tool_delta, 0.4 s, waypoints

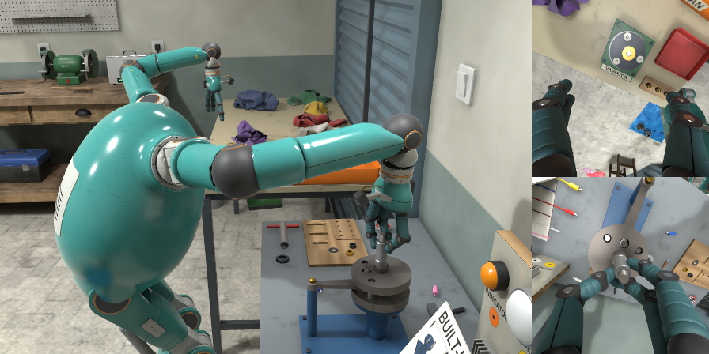R 226 490 820, -5 100 6, -42 -7 90, 1, tips 0 -14 143, 12 16 150, -12 -7 140. L -207 473 1809, 1 100 0, 39 0 -92, 126, tips 0 75 145, 12 -74 147, -12 -74 147. Base. Camera 726, -1 38 92, 100 2 0

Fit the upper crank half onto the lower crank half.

R500499502499501500499t500525486i500468484m500493495 L499499500 B500500500
